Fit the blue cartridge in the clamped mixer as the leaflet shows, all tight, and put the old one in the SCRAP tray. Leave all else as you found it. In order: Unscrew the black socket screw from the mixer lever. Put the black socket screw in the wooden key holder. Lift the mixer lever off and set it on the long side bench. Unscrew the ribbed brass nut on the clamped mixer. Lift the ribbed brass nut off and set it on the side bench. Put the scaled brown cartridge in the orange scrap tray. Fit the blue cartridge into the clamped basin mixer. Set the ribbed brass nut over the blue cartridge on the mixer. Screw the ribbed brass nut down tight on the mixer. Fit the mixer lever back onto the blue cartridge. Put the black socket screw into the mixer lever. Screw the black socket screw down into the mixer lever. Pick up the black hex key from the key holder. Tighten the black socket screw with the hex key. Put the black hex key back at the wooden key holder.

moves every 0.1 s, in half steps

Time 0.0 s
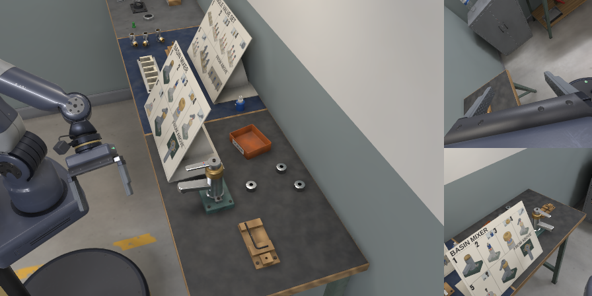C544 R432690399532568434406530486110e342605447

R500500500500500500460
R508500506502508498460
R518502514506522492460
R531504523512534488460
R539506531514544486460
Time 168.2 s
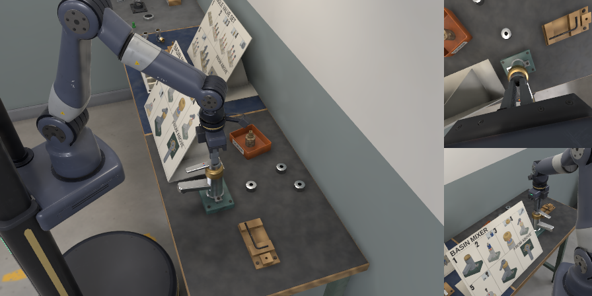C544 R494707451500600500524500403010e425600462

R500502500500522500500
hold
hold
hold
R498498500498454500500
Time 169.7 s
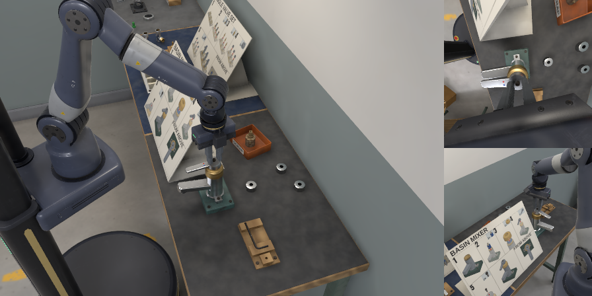C544 R494707450500600500584500555019e425600462

R498498500502390500500
R500500500500388498500
R500500500500386498500
R498498500500388500500
R498498500500390500500
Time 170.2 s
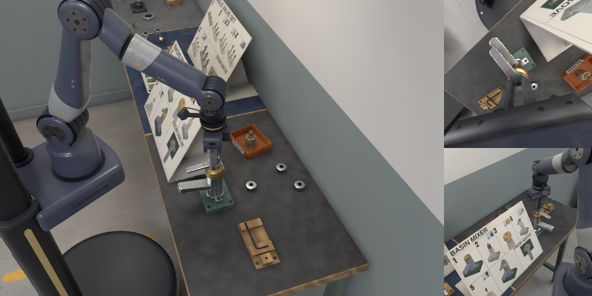C544 R494707450500600500504500600019e425600462

R500500500500390500500
R500500500500386500500
R500498500500390498500
R498498500500390498500
R498500500498386500500
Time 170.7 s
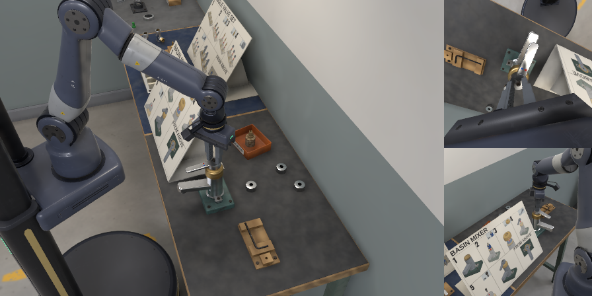C544 R494707450500600500411500546019e425600462

R498500500498390500500
R500498500500388500500
R500498500500390500500
R500500500500390500500
R498500500500388500500
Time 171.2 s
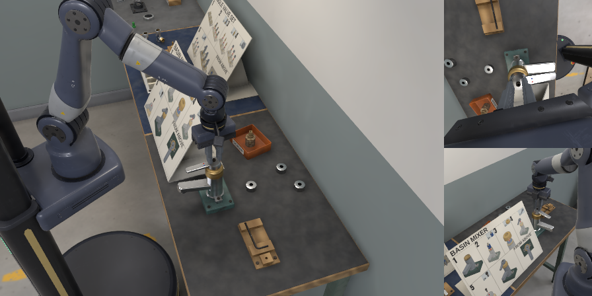C544 R494707450500600500410499456019e425600462

R498498500502388500500
R500498500502396498481
R500500500500436498500
hold
hold
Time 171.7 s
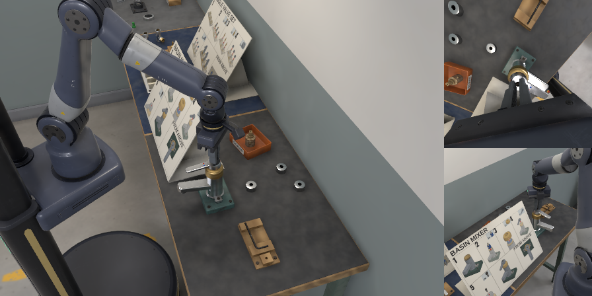C544 R494707451500600500461500408009e425600462

hold
R498500500
hold
R498500500500508500500
R498500500500546500500
R498500500500588502500
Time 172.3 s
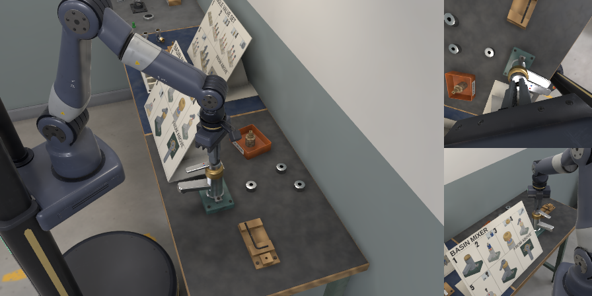C544 R494707450500600500440500420008e425600462

R498500500500608502500
R498500500500610500500
R498500500500612500500
R500500502500614500500
R500500502500612500500
